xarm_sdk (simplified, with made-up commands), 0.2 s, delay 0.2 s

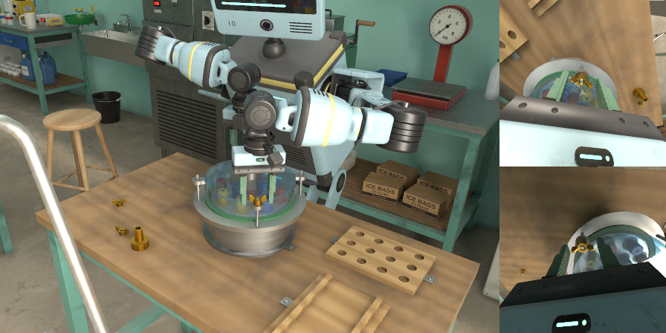R 326 61 1027, 0 1 -100, -26 97 1, 51. L 517 249 1026, 1 -1 -100, 73 -69 1, 51. Base. Camera 1212 763 1522, -71 -55 -43, -62 79 1
right.set_servo_cartesian([325.9, 60.5, 1027.3, 179.6, -0.2, -165.0])
right.set_gripper_position(394)
left.set_servo_cartesian([516.7, 248.6, 1026.3, 179.3, 0.2, 46.7])
left.set_gripper_position(393)
base.move(0.0, 0.0, 0.0)

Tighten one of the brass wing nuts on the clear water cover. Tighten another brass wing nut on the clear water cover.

right.set_servo_cartesian([325.2, 61.1, 1025.8, 179.7, 0.4, -115.3])
left.set_servo_cartesian([516.4, 248.8, 1025.3, 179.4, 0.6, 95.8])
base.move(-0.1, 0.1, 0.0)
